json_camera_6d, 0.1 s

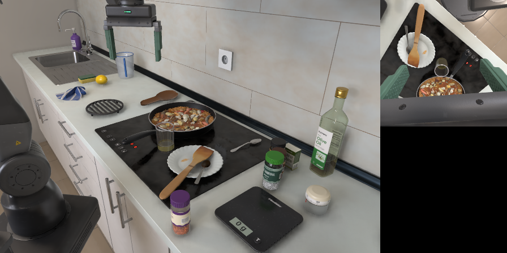R -141 -184 725, 0 88 47, -99 -7 14, 110. Camera 573, -1 -88 -47
{"arm": {"position": [-0.141, -0.184, 0.725], "rotation": [-0.157, 0.467, -0.870, -0.988, -0.075, 0.138], "gripper": 0.110}}

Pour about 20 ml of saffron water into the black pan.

{"arm": {"position": [-0.140, -0.177, 0.732], "rotation": [-0.234, 0.451, -0.861, -0.971, -0.157, 0.182], "gripper": 0.110}}
